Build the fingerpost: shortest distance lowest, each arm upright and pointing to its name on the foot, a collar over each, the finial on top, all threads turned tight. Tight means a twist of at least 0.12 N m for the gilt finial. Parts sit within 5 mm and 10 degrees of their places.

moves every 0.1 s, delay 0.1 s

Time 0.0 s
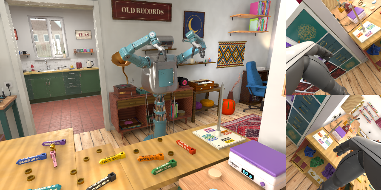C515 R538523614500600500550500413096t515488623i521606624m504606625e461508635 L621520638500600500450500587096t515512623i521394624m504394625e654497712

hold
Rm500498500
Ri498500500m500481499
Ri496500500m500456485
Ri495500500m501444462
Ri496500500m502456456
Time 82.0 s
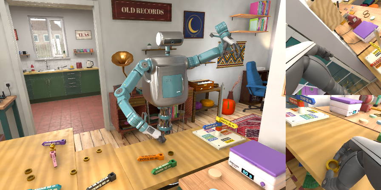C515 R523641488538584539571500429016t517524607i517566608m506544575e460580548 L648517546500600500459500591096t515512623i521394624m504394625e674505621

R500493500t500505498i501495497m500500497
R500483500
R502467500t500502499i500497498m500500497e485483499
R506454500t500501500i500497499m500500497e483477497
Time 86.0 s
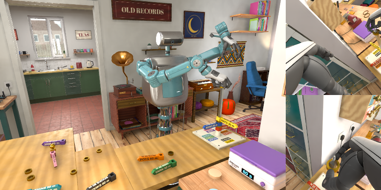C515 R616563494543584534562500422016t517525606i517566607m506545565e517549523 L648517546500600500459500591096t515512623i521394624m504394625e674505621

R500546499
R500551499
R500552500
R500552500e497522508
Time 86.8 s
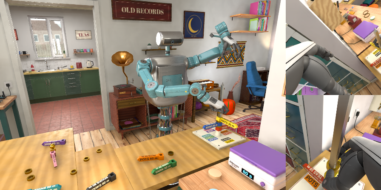C515 R616603494543584534562500422016t517525606i517566607m506545565e515568529 L648517546500600500459500591096t515512623i521394624m504394625e674505621

R500515500t500499500i500501500
R500506500t500498500i500501500
R500501500t500497500i500502500
R500498500t500497500i500503500
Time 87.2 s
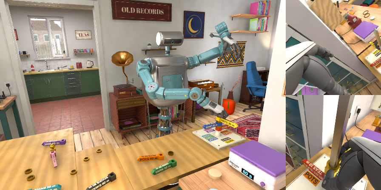C515 R616607494543584534562500422018t517523606i517568608m506545565e516570530 L648517546500600500459500591096t515512623i521394624m504394625e674505621

R500494500t499495500i499508500m500500501
R500490499t499494501i499508500m500499505
R500488500t499496500m500499507
R500491500m500499507
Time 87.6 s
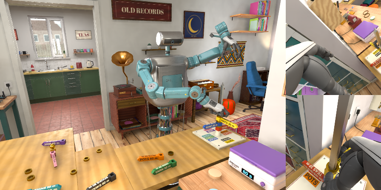C515 R616603494543584533562500422027t516518607i516576608m506544569e515568529 L648517546500600500459500591096t515512623i521394624m504394625e674505621

hold
Rm500500503
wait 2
Rt501498504i499503505
Rt503491513i498512514
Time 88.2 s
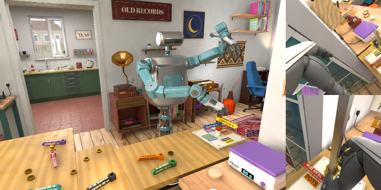C515 R616602493543584533562500422028t516517607i516577609m506543574e515568529 L648517546500600500459500591096t515512623i521394624m504394625e674505621

Rt500481517i499522516
Rt496476513i500524510
Rt498479505
Ri501507500
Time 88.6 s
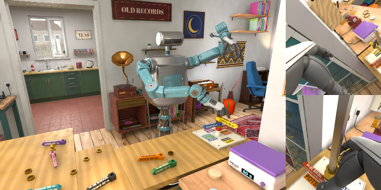C515 R616602493543584533562500422066t515493624i515604624m506543574e515568529 L648517546500600500459500591096t515512623i521394624m504394625e674505621

Rt501495499
hold
R499499500t499506501i500498501
R494496496t500512501i500494501
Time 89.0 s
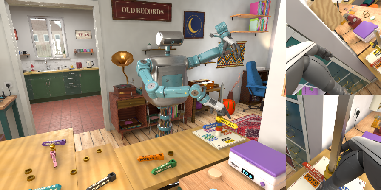C515 R616602494543584534562500422070t515489623i515604624m506543574e515568529 L648517546500600500459500591096t515512623i521394624m504394625e674505621

R488491491t500513501i500489501
R478486486500499500500t500511500i500488500
R468484485501497499500t500506499i500488500
R457493491501494499500t500503498i500488500
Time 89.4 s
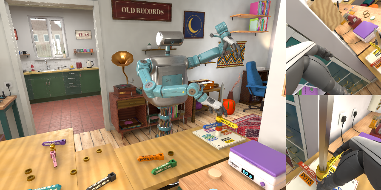C515 R608597488542584535564500423048t515504625i516590625m506543574e509566527 L648517546500600500459500591096t515512623i521394624m504394625e674505621

R449506501501490499500t500508499i500488500
R446518510501487499500t500512500i500495500
R445524515502488499500t500505500i500495500e455512511
R445528517502492498500t500505500e452512515
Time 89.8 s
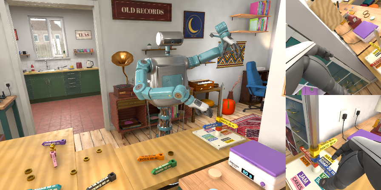C515 R585603490537583542575500434034t515513624i516580625m506543574e490570528 L648517546500600500459500591096t515512623i521394624m504394625e674505621

R446529517502497498500t500503500
R451529515503498498500
R458526512503498498500t500503500i500496500
R470520508503496498500t500501500i499500500
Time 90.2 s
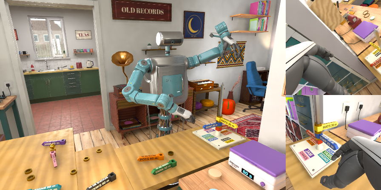C515 R563615496538580546578499437030t515515624i516577626m506543574e472575536 L648517546500600500459500591096t515512623i521394624m504394625e674505621

R482514505502495499500
R492507502i500502500
R498502500501499500500i500501500
hold
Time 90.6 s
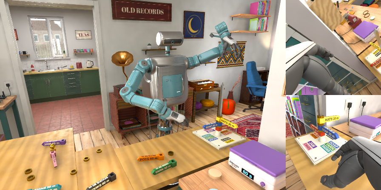C515 R558618497537579549580500440030t515516624i515578626m506543574e471576538 L648517546500600500459500591096t515512623i521394624m504394625e674505621

hold
hold
B502495495
B505487486
B508478475
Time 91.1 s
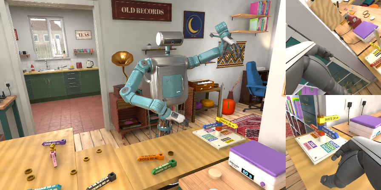C515 R557618496537579549580500440030t515516624i515578626m506543574e467576537 L647517544500600500460500592096t515512623i521394624m504394625e672505617

B511470466
B513462457
B515455450
B517449443
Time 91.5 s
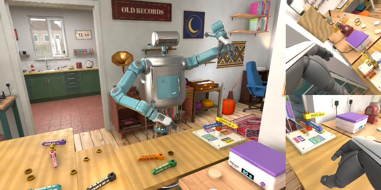C515 R530618486543579545572500431030t515516624i515578626m506543574e443576537 L625517523500600500471500596096t515512623i521394624m504394625e657505590

B519444437
B520440433
B520437430
B520436429
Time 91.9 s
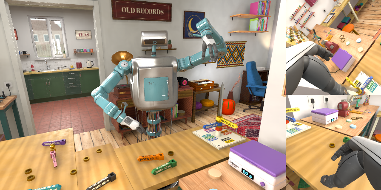C515 R481618475551578535557500418030t515516624i515578626m506543574e405576542 L582517492500600500490500600096t515512623i521394624m504394625e625505551

B520437429
B520438430
B519440432
B518444437
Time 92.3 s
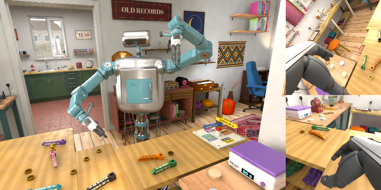C515 R426618474557578523538500407030t515516624i515578626m506543574e367576557 L528517470500600500512500599096t515512623i521394624m504394625e583505518

B517449443
B515455450
B513462457
B511470466
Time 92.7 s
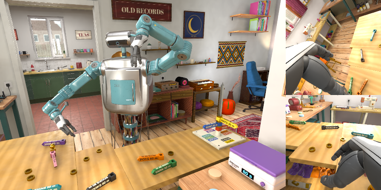C515 R383618483561578513522500402030t515516624i515578626m506543574e342576573 L483517461500600500529500596096t515512623i521394624m504394625e549505499

B508479475
B505488485
hold
hold
